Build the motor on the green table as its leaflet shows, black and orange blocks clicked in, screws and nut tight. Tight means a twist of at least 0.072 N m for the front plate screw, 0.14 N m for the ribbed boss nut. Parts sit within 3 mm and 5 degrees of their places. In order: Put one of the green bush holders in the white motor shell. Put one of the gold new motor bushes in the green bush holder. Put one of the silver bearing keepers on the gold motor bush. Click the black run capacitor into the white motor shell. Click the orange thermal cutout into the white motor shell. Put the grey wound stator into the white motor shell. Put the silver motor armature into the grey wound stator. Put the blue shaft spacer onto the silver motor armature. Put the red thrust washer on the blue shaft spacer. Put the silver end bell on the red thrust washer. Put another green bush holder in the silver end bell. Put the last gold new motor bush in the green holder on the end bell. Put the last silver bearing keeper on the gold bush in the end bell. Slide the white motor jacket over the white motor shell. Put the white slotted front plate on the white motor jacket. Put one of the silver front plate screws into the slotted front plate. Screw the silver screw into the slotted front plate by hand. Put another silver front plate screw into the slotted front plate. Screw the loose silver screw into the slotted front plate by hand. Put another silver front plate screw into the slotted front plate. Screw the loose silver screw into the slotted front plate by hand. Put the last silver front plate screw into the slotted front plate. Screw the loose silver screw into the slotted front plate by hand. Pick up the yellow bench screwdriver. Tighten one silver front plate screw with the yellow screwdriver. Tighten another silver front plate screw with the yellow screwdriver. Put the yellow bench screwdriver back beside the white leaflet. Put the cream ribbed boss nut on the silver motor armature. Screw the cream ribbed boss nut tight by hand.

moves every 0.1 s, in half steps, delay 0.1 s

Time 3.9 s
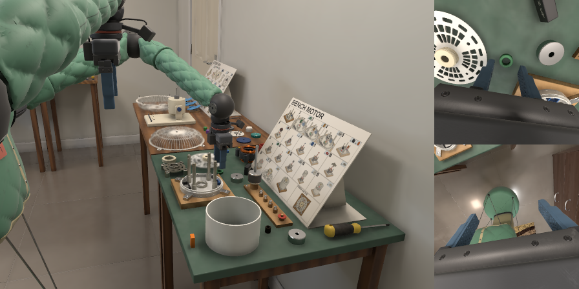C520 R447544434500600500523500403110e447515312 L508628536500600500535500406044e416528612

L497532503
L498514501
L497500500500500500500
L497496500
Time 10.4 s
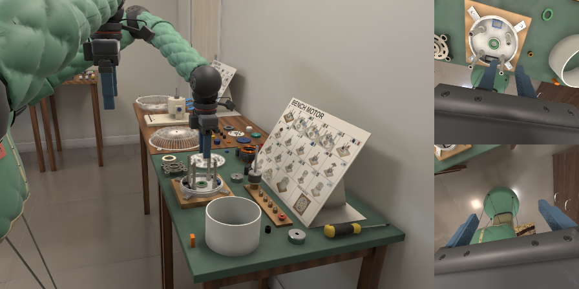C520 R447545434500600500523500403110e447515312 L497598484499600500531500405034e429506584

L517548422e561532430
L511572445e555544447
L505586466e548552461
L503588482e540552470
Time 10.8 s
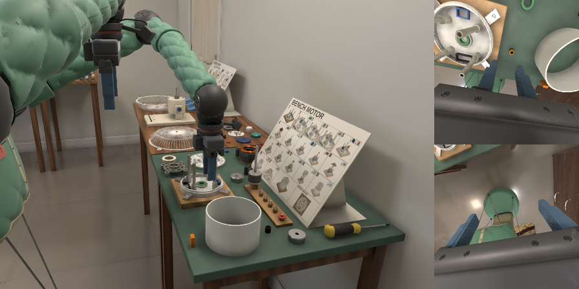C520 R447545434500600500523500403110e447515312 L500612471499600500531501405034e439512573

L501576489
L499552493
L499528498
L497512503
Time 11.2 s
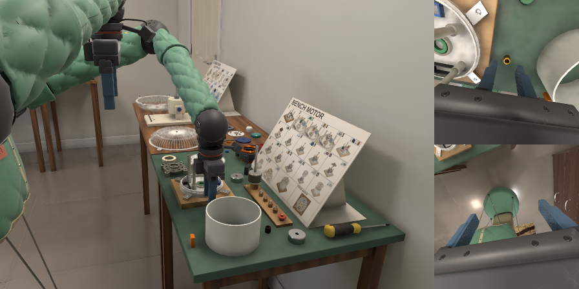C520 R447545434500600500523500403110e447515312 L501624469500600500531500405034e443518571

L497502503
hold
hold
L497520500
L496540498
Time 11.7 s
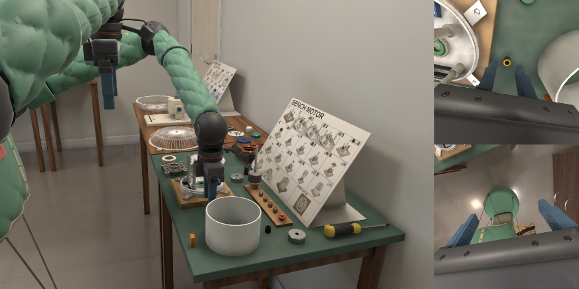C520 R447545434500600500523500403110e447515312 L501625469500600500531500405034e444520571

L496538498e518530487
L500516500e511514488
L498502501e508512493
Le508512493
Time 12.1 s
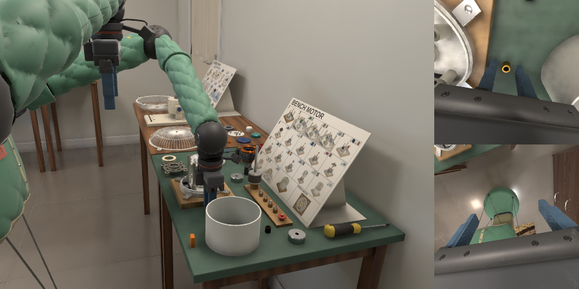C520 R447545434500600500523500403110e447515312 L501631469500600500531500405034e445522569

hold
L498498501500500500466
L498498501
hold
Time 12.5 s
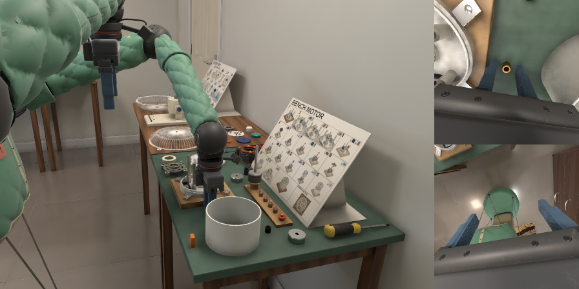C520 R447545434500600500523500403110e447515312 L500631469500600500531500405034e445522569

hold
hold
hold
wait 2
L497478500
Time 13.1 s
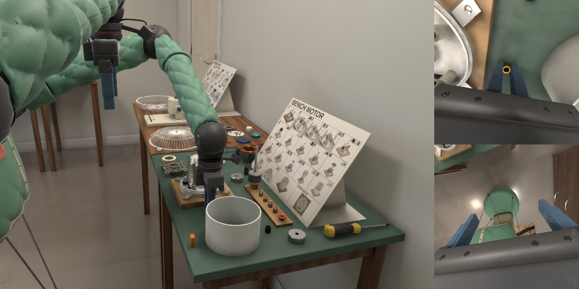C520 R447545434500600500523500403110e447515312 L500631469500600500531500405014e445522569

L497454503
L497422505
L495400510e478462511
L493390519e470454518
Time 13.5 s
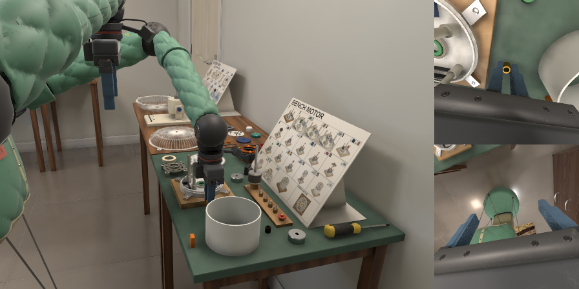C520 R447545434500600500523500403110e447515312 L500621469500600500531500405014e441515572

L491392529e467460526
L487404546e462470539
L484414564500500500500e457476551
L479442582e453488562
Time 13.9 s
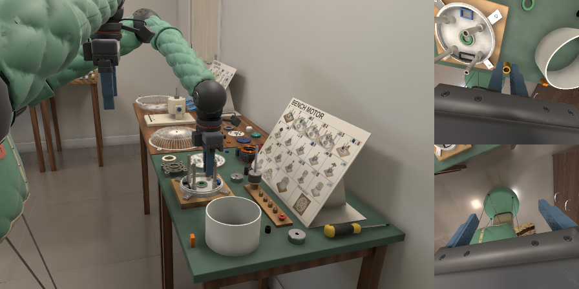C520 R447545434500600500523500403110e447515312 L499600477500600500531500405014e432506581

L475472596e453502570
L477512592e464522566
L482542574e482534550
L488566545e504540526
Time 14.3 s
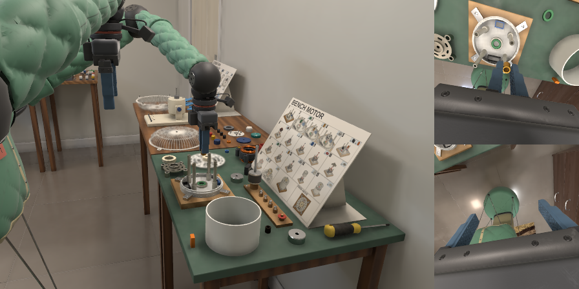C520 R447544434500600500523500403110e447515312 L494597495500600500531500405014e422508595

L495570515e520538504
L497564500e526536493
L497554500e523532493
L497536503
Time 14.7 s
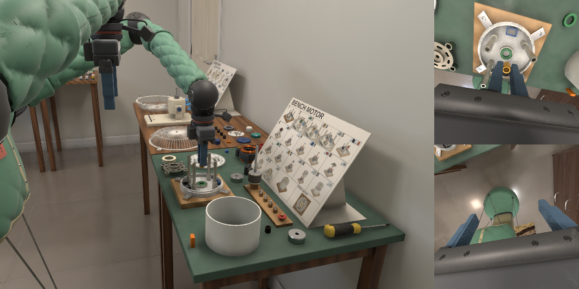C520 R447545434500600500523500403110e447515312 L494612498500600500531500405014e425514595

L497518503
L496506501
hold
L498498501
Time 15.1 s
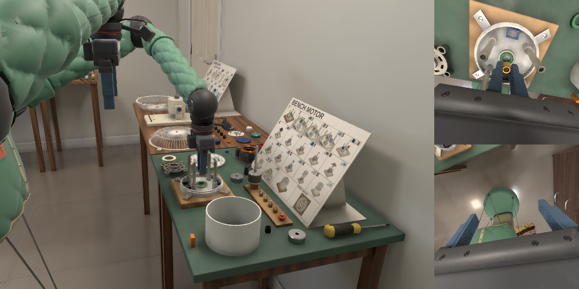C520 R447545434500600500523500403110e447515312 L493616498500600500531500405014e426515595

hold
L498500501
L498514501
L498528501
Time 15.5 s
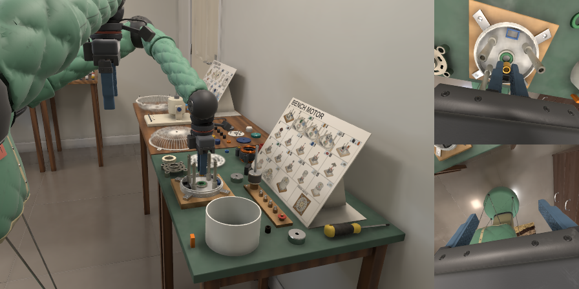C520 R447545434500600500523500403110e447515312 L494616498500600500531500405014e426516595

L498530501
L498524501
L497516500
L497512500
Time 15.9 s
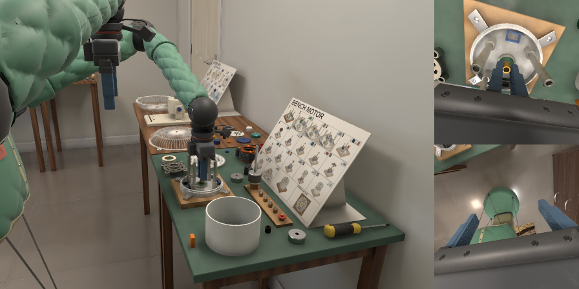C520 R447545434500600500523500403110e447515312 L494623498500600500531500405014e428519595

L497510500
L498510501
L498504501
Le508502493
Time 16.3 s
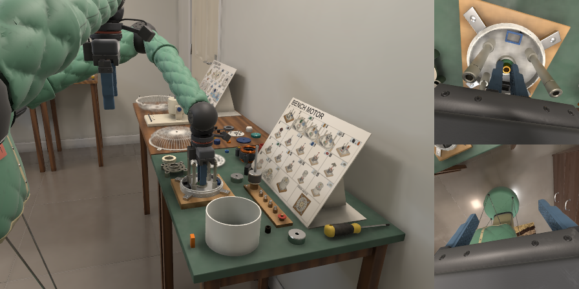C520 R447545434500600500523500403110e447515312 L494625498500600500531500405014e429520595

hold
hold
hold
L497500503500500500510
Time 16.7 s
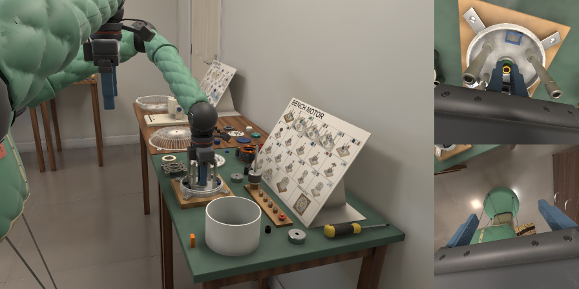C520 R447545434500600500523500403110e447515312 L494625498500600500531500405014e429519595

hold
hold
L498498501
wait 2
L497456500
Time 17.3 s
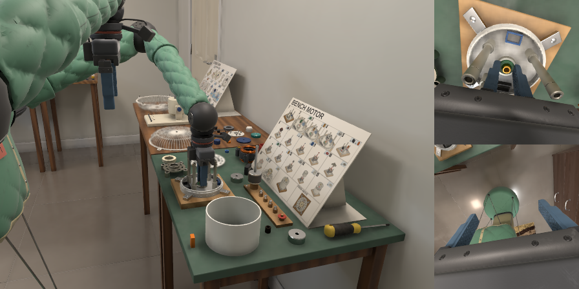C520 R447545434500600500523500403110e447515312 L494625498500600500531500405024e429519595

L497412500e483470502
L498388501e476458503
L501392504e479462500
L520412520e486480502
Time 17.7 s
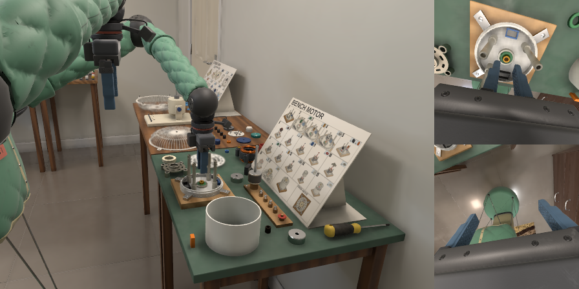C520 R447545434500600500523500403110e447515312 L494608498500600500531500405024e423511596

L543432537500500500536e493496504
L564466555e505516506
L576496563e517530504
L576530563e524542500
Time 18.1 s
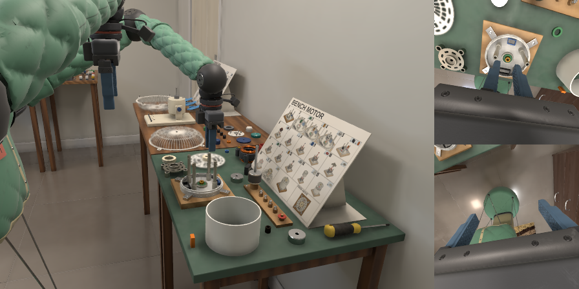C520 R447545434500600500523500403110e447515312 L504597506500600500531500405043e422511598

L568552557e530552498
L556570549e533556495
L548580543e534558494
L537582534e533558492
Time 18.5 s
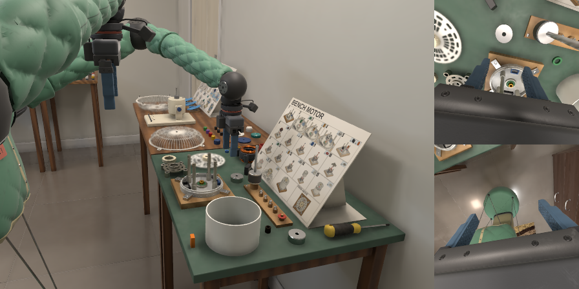C520 R447545434500600500523500403110e447515312 L518609518499600500531500405060e426521598

L528572526e530552492
L515552514e522540494
L504530507e518526493
L498510501
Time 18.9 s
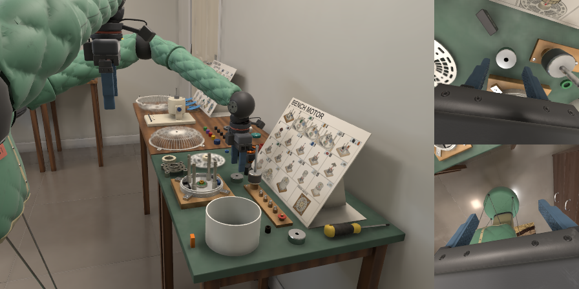C520 R447545434500600500523500403110e447515312 L523623522500600500531500405060e430527598

hold
hold
hold
L497512503
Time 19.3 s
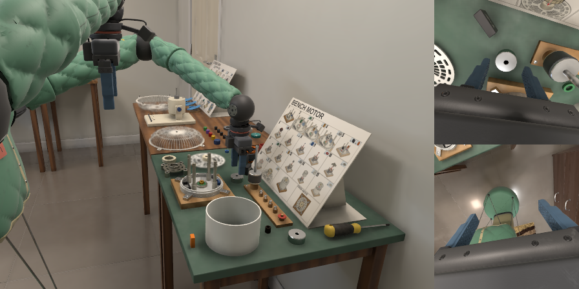C520 R447545434500600500523500403110e447515312 L523624522500600500531500405060e430527598

L496528501
L496536501
L496532501
L497522503
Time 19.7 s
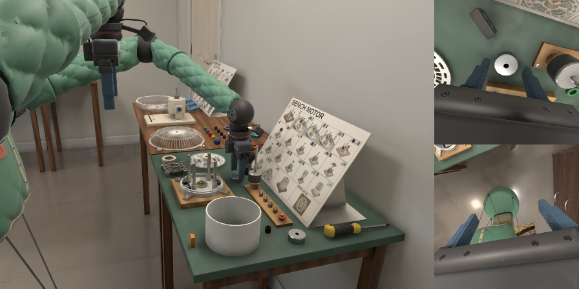C520 R447545434500600500523500403110e447515312 L523630522500600500531500405060e431531598

L498510501
L498502501
hold
L496498501500500500460
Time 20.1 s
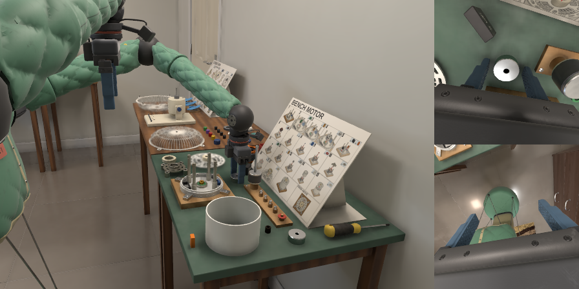C520 R447545434500600500523500403110e447515312 L523632522500600500531500405060e431532598

L496498501500500500460
L498498501500500500460
hold
L498496501500500500460
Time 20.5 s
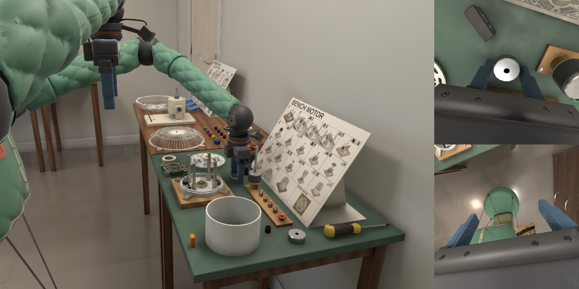C520 R447545434500600500523500403110e447515312 L523632522500600500531500405043e431532598

L497496500500500500490
L497496500500500500490
L498498501499500498490
hold
L497498503500500500500
hold
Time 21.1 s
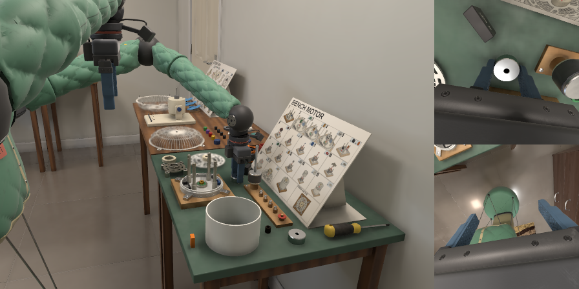C520 R447545434500600500523500403110e447515312 L523632522500600500531500405043e431532598

hold
hold
L498478501e505494490
L497454500
L490416495
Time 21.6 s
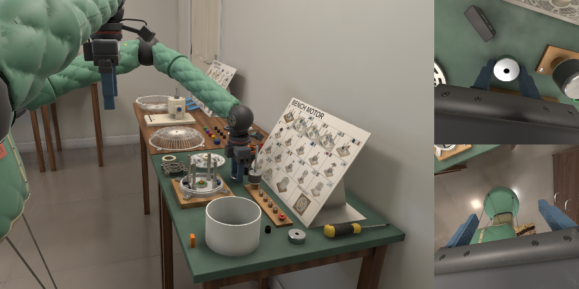C520 R447545434500600500523500403110e447515312 L523630522500600500531500405043e431529598

L482394489e485458498
L469384479e482450495
L457392469e483452493
L443406456e483456493
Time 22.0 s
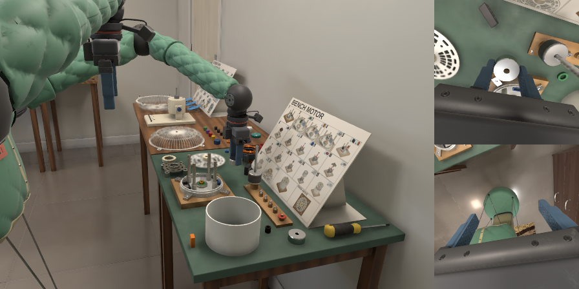C520 R447545434500600500523500403110e447515312 L519610519500600500531500405043e425518598

L434422449e486460491
L422448438e491468489
L414474435e495476488
L419512438e507492486
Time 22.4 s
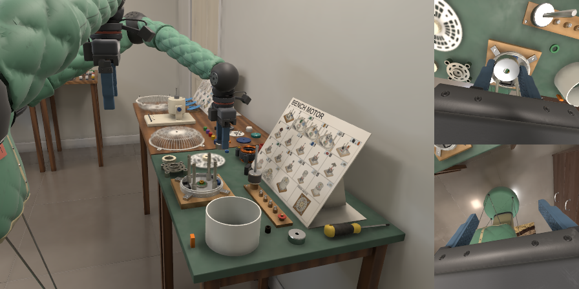C520 R447545434500600500523500403110e447515312 L505596507500600500531500405043e421509597

L433542447e518510487
L461562470e526526490
L482568489e527536495
L496560501e523534496
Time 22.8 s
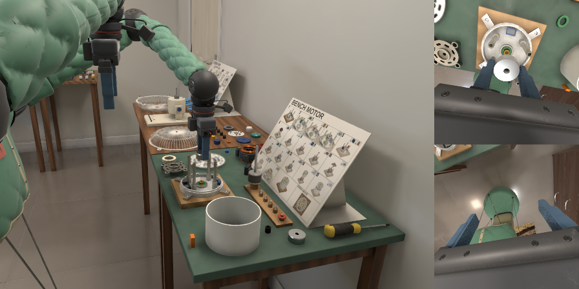C520 R447545434500600500523500403110e447515312 L494605498500600500531500405043e424511596

L497552503
L497532503
L497518500
L497506500
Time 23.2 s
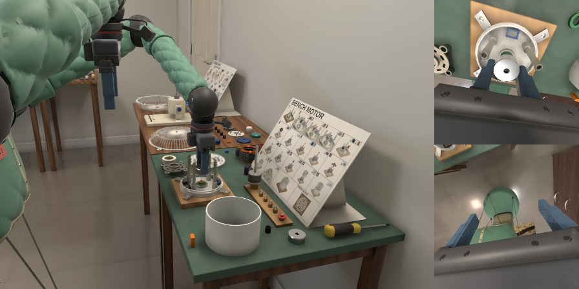C520 R447545434500600500523500403110e447515312 L493615498500600500531500405043e426515595

hold
hold
hold
L497514503
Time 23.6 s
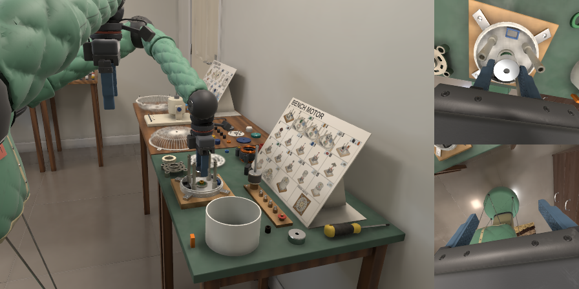C520 R447545434500600500523500403110e447515312 L493616498500600500531500405043e426515595

L497530503
L497536503
L498530501e516520491
L498524501e515516493
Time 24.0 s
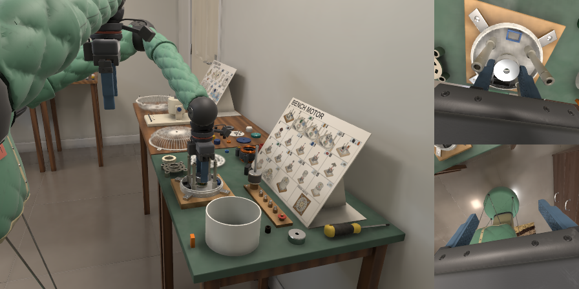C520 R447545434500600500523500403110e447515312 L493623498500600500531500405043e428519595

L498514501
L498512501
L498510501
L498506501
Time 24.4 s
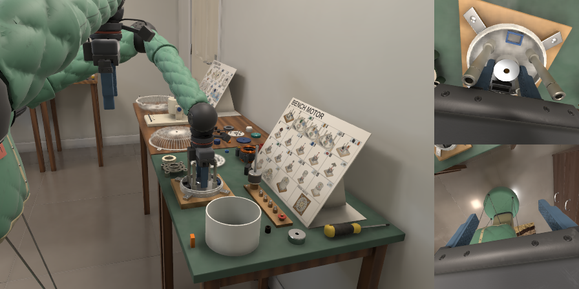C520 R447545434500600500523500403110e447515312 L494626498500600500531500405043e429520595

hold
hold
L497502503500500500510
L497502503500500500508
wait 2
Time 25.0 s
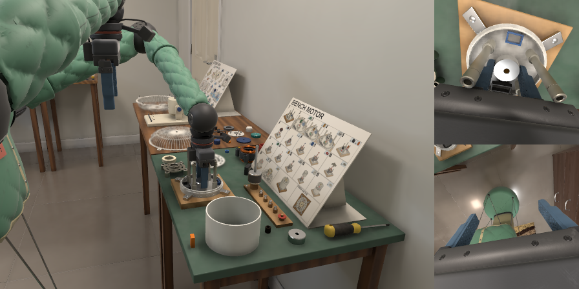C520 R447545434500600500523500403110e447515312 L494626498500600500531500405052e429520595

hold
hold
hold
hold
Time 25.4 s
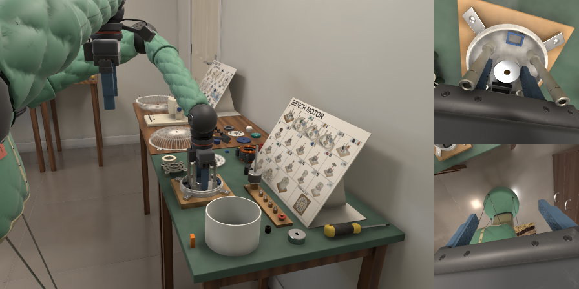C520 R447545434500600500523500403110e447515312 L493626498500600500531500405051e429520595

hold
L498452501
L498408501e481468503
L497380500e474452501
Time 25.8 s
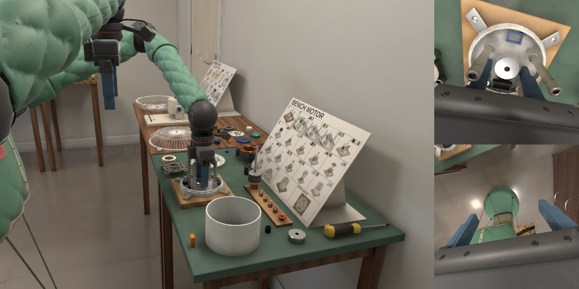C520 R447545434500600500523500403110e447515312 L494618499500600500531500405051e426516596

L498386504500498500500e476458500
L511406522500486500500e478472506
L527430546500472500481e478482511
L541464568500464500500e485498516
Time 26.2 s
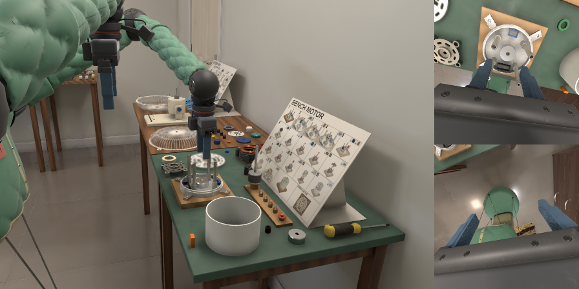C520 R447545434500600500523500403110e447515312 L496599503500600500540500408051e420508597

L548490580500464500500e490512519
L550512584500464500500e499522517
L550526581500464500500e505528514
L543542574500464500500e511530509
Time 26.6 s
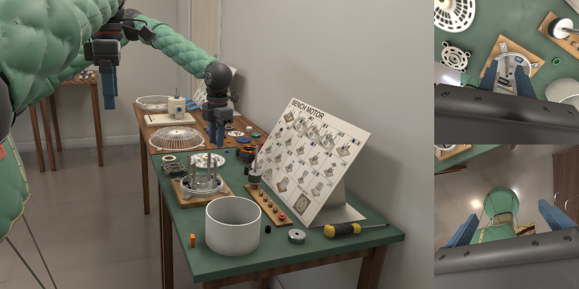C520 R447545434500600500523500403110e447515312 L507600519500600500562500422032e417510602

L539554569502464499500
L541560568502464499500
L538560565500466497500
L533558559499468498500
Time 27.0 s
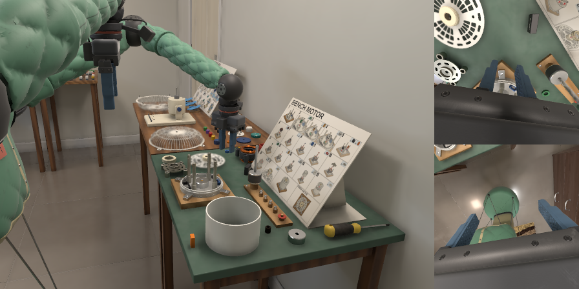C520 R447545434500600500523500403110e447515312 L515612533500600500580500440032e419517605

L528548550499472498500
L520534535502480499500
L511516519502490499500
L504506507e513524499
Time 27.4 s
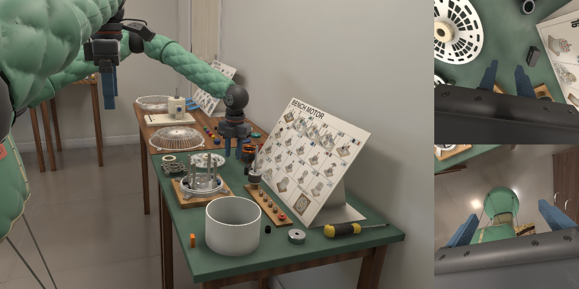C520 R447545434500600500523500403110e447515312 L520620541500600500588500453032e420521606

hold
hold
hold
L513490497500498500500
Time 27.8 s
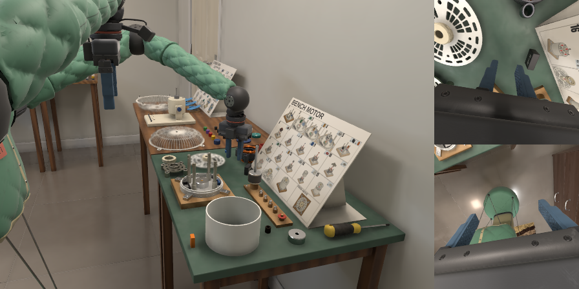C520 R447545434500600500523500403110e447515312 L520621541500600500588500453032e420523606

L532484491
L548492485500498500500
L556502483500496500500
L545506487e542522460
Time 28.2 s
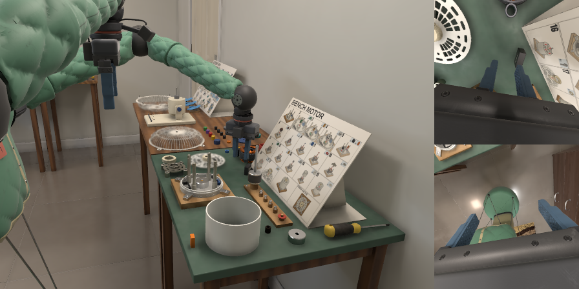C520 R447545434500600500523500403110e447515312 L530620538500600500589500455032e426525601

L526502493
L507498499
hold
hold
